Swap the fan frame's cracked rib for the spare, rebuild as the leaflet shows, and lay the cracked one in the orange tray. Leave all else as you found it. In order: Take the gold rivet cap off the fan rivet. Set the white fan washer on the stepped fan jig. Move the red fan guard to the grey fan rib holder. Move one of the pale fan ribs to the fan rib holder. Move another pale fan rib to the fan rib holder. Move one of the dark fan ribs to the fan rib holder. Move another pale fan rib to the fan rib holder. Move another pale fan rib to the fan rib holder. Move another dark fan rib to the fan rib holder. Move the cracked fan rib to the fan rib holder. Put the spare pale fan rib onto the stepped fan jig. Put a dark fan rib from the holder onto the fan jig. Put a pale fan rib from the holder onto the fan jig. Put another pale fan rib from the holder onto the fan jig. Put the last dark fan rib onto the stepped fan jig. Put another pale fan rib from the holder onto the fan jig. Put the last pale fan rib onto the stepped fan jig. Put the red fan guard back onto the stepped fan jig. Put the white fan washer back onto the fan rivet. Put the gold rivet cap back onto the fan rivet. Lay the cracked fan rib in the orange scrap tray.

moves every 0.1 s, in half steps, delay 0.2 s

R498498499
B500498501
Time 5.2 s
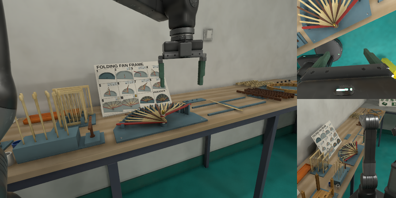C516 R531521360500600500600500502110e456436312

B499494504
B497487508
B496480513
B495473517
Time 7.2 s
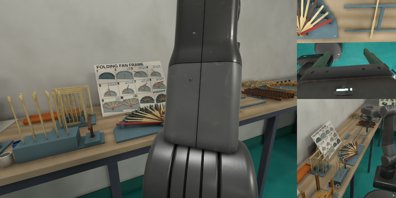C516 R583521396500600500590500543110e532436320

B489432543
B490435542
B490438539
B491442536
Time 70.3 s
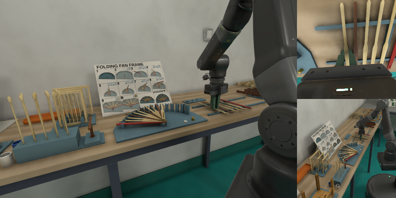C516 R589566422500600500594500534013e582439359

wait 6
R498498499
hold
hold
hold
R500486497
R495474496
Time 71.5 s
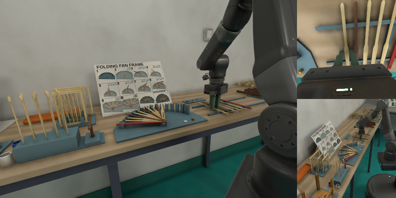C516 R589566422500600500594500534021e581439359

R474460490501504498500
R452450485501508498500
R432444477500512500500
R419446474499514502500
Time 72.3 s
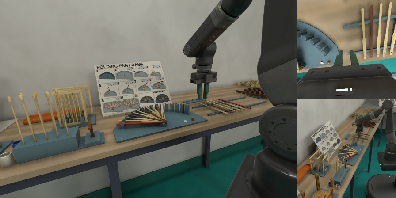C516 R568549415501600501598499522021e578434343

R400494468500516500500
R399498467502516501500
R399500467500518503500
R399502470500518503500
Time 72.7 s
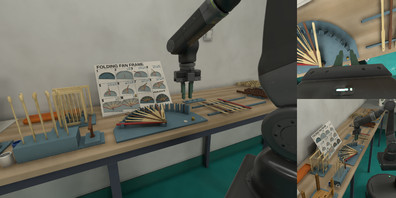C516 R546546409501600501599499510021e574434338

R405504472499516502500
R416510474499514502500
R441524482499510502500
R467536489
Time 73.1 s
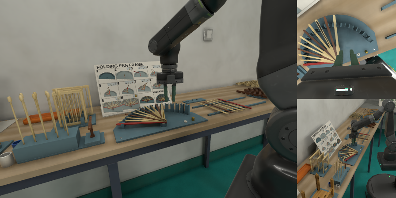C516 R525546402501600501600499498021e568435338

R486532495502502501500
R497522497
R501510498
hold
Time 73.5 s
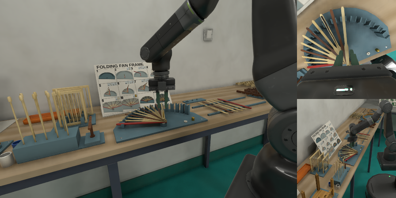C516 R519553400501600501600500494021e562437341

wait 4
R503500500
hold
hold
hold
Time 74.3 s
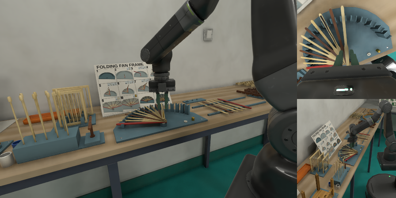C516 R519554400500600501600500494021e561437341

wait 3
R501506498
R500514497
R500516497
R500512497
R501508498
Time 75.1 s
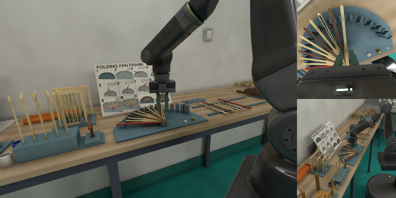C516 R519555400500600501600500494021e560437342

hold
hold
R501500498500500500488
hold
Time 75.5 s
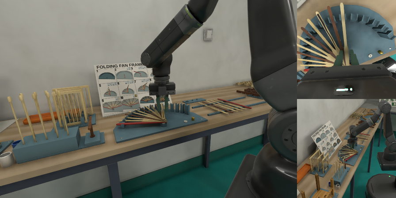C516 R519557400500600501600500494021e559438342

hold
hold
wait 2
R501498498500500500496
R501498498500500500504
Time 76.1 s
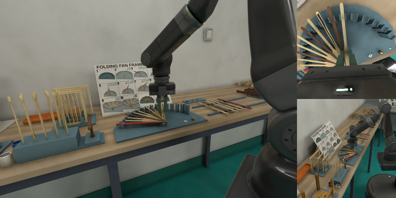C516 R519557400500600501600500494013e559438342

R500500500
hold
hold
hold
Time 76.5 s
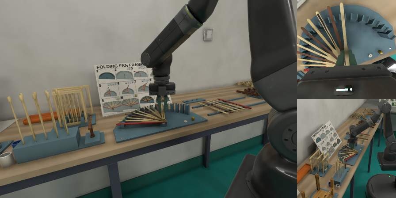C516 R519557400500600501600500494013e559438342

hold
R501488498
R503474500
R503460500
R504456501
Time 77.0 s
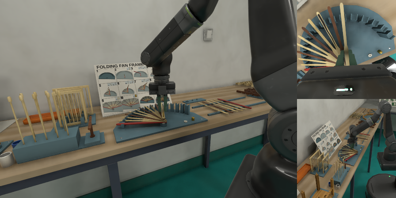C516 R519555400500600501600500494013e560438342

R526460507500494500500
R555470516500490500500
R584484523500486500500
R600494529498482499500
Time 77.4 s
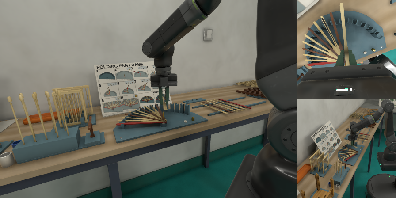C516 R523547401500600501600500497013e565436339

R605498532498480499500
R608500531500480500500
R608502531501480498500
R608506531501480498500
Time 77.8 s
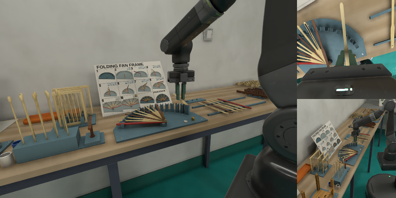C516 R544546408499600500599501510013e572434338

R604520530500482497500
R600536529500482497500
R588550527501484498500
R577560522501486498500
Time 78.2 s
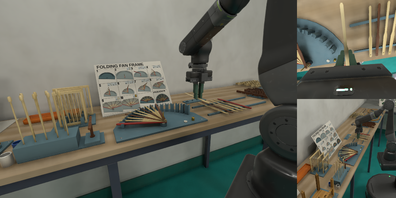C516 R566549414499600500597501524013e578434341

R555560516501490498500
R535554509501494498500
R516538503
R504524501500498500500
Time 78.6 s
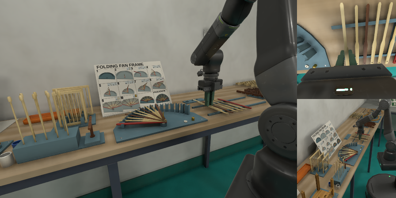C516 R581561419500600500594500533013e579437352

R501510498
R500504497500500500510
R498500499500500500508
hold
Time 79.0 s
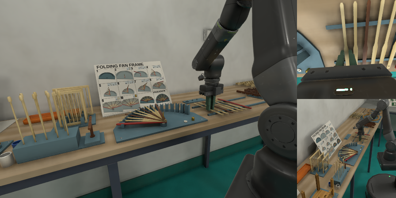C516 R582566419500600500594500534013e579439357

hold
hold
hold
hold
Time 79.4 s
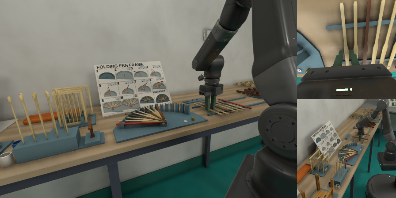C516 R582566420500600500594500534023e579439357

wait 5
R500498497
hold
hold
R498500499
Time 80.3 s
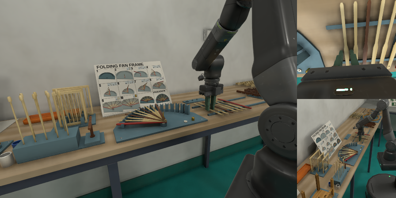C516 R582566419500600500594500534021e579439357

hold
R500498497
R500488497
R495476496
R480458493500502500500
R462442488501504498500
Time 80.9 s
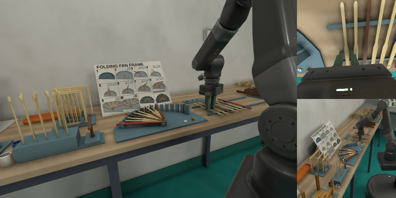C516 R582565419500600500594500534021e579438356

R441436482500506500500
R426440478500508500500
R416452474500510500500
R409464473500510500500
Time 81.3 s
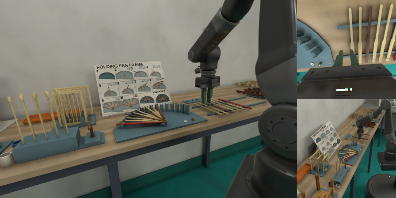C516 R574554417500600500595500532021e579435346

R405480472499510502500
R403494471499510502500
R400500471502510501500
R400500471502510501500
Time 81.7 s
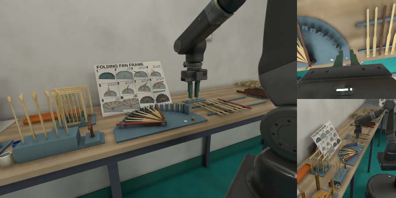C516 R555546411501600500597499525021e576434339

R400500471499510502500
R402502472499510502500
R409508473500510503500
R422514477500508503500
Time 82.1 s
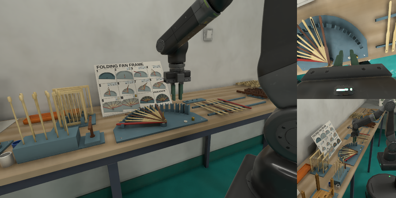C516 R534546405501600501599499517021e570434338

R447526485499506502500
R470538492
R488534495
R497522497
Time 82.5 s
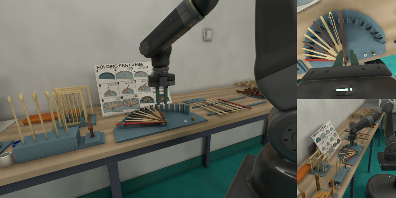C516 R517549400500600501599500511021e562436340

hold
hold
hold
hold
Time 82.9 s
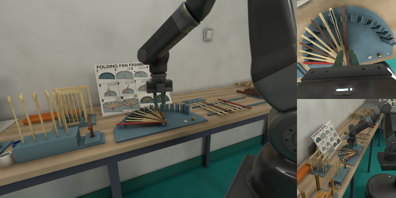C516 R516554400500600500599500511021e559438342

hold
R503500500
hold
hold
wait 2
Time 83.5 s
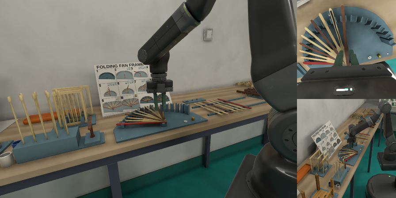C516 R516554400500600500599500511021e559438342

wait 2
R501506498
R501514498
R501516498
R503512497
R501506498
hold
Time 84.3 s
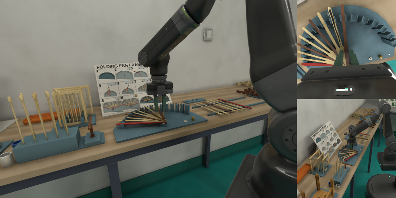C516 R516557400500600500599500511021e558438343

R501500498500500500488
R501500498
hold
hold
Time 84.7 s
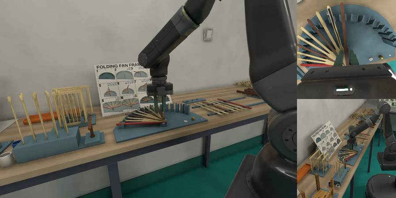C516 R516558400500600500599500511021e558438343

hold
R501500498500502500496
R501500498500502500504
hold
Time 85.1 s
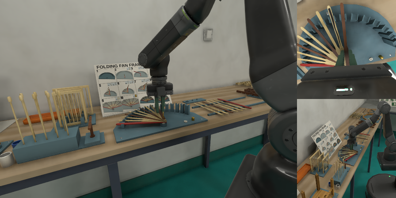C516 R516558400500600500599500511013e558438343

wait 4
R501488498
R501476498
R501462498
R506454500
